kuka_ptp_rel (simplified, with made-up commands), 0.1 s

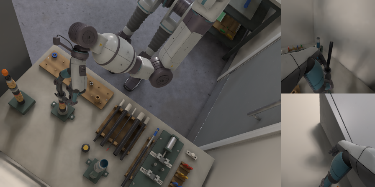R joints 90 62 -21 137 -121 78 -72, 586 -191 1483, 54 72 -43, 84 -48 25, 119, tips 21 -14 152, 30 130 154, 6 130 155. L joints 49 6 -39 114 -29 -110 107, 718 32 968, 58 -16 -80, -30 -95 -2, 13, tips 25 -35 133, 26 -81 135, 9 -55 80. Torso joints 486. Camera 930 294 1957, -41 -4 -91, -62 74 25

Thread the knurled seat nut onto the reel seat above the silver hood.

R: PTP_REL {A1 -0.06, A2 0.04, A3 0.03, A4 -0.03, A5 0.01, A6 -0.06, A7 -0.03}
L: PTP_REL {A1 -0.35, A2 1.05, A3 0.53, A4 0.91, A5 2.33, A6 2.15, A7 -1.73}
L: GRIP(0.0)
